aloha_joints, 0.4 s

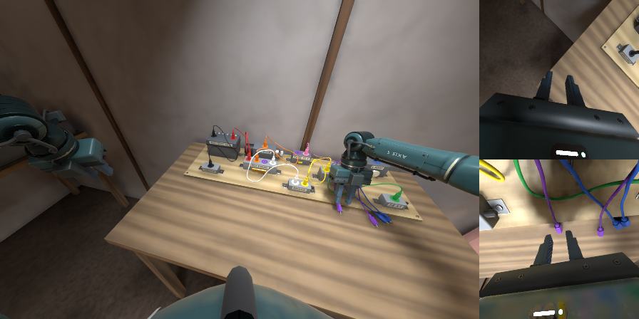R joints 83 51 -98 72 -81 94 -154, 469 -363 49, -33 3 -94, -10 -100 0, 26. L joints 129 81 -120 122 -101 79 -124, 438 378 210, 42 10 -90, 26 -97 1, 26. Torso joints 385. Base. Head 0 38. Camera 116 0 505, 79 0 -62, 0 -100 0
[2.248, 1.408, -2.099, 2.123, -1.769, 1.378, -2.161, 0.24, 1.457, 0.889, -1.702, 1.256, -1.417, 1.647, -2.683, 0.24, 0.385, 0.000, 0.000, 0.000, -0.002, 0.664]

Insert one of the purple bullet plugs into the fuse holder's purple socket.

[2.248, 1.408, -2.099, 2.123, -1.769, 1.378, -2.161, 0.24, 1.433, 0.889, -1.707, 1.260, -1.427, 1.621, -2.694, 0.24, 0.385, 0.000, 0.000, 0.000, -0.001, 0.664]
